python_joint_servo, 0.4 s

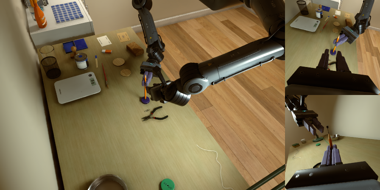R joints 48 6 -111 78 45 -15 -127, 476 218 883, 64 77 0, 77 -64 -1, 7. L joints 94 69 -117 91 -37 46 -142, 489 314 943, 6 -79 -62, -100 -7 0, 26. Torso joints 494. Base. Camera 774 869 1611, -26 -61 -75, -92 40 0
right.servo_j([0.839, 0.102, -1.936, 1.357, 0.794, -0.259, -2.209])
right.gripper.move(0.007)
left.servo_j([1.634, 1.211, -2.036, 1.584, -0.652, 0.806, -2.476])
left.gripper.move(0.026)
torso.move(0.494)
base.move(0.000, 0.000, 0.000)

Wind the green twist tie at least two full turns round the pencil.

right.servo_j([0.840, 0.102, -1.936, 1.357, 0.794, -0.259, -2.210])
left.servo_j([1.589, 1.194, -2.031, 1.583, -0.608, 0.783, -2.466])
left.gripper.move(0.020)
